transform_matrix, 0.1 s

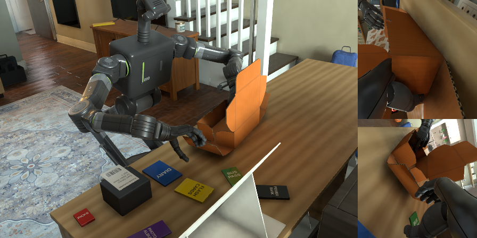R 628 -290 79, 43 28 -86, -14 96 24, 61, tips 15 9 124, 21 85 126, 4 85 126, -12 86 122, -28 87 109. L 570 129 26, 70 8 -71, -12 99 -1, 0, tips 13 -37 124, 23 -48 125, 7 -49 124, -10 -43 56, -22 -42 51. Base. Camera 1282 -980 728, -63 61 -48, 72 69 -6
right matrix: -0.892 -0.141 0.430 0.628 -0.018 0.960 0.280 -0.290 -0.452 0.242 -0.859 0.079; gripper: 0.061; thumb: 0.015 0.009 0.124; index: 0.021 0.085 0.126; middle: 0.004 0.085 0.126; ring: -0.012 0.086 0.122; little: -0.028 0.087 0.109
left matrix: -0.703 -0.119 0.701 0.570 -0.090 0.993 0.078 0.129 -0.705 -0.008 -0.709 0.026; gripper: 0.000; thumb: 0.013 -0.037 0.124; index: 0.023 -0.048 0.125; middle: 0.007 -0.049 0.124; ring: -0.010 -0.043 0.056; little: -0.022 -0.042 0.051
base: 0.000 0.000 0.000

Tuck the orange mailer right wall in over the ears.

right matrix: -0.901 -0.137 0.412 0.628 0.012 0.941 0.338 -0.259 -0.434 0.310 -0.846 0.068; thumb: 0.015 0.008 0.124; middle: 0.004 0.085 0.125
left matrix: -0.701 -0.120 0.703 0.571 -0.085 0.993 0.084 0.130 -0.708 -0.001 -0.706 0.014; thumb: 0.018 -0.068 0.109; index: 0.019 -0.033 0.118; middle: 0.004 -0.036 0.116; little: -0.021 -0.042 0.051
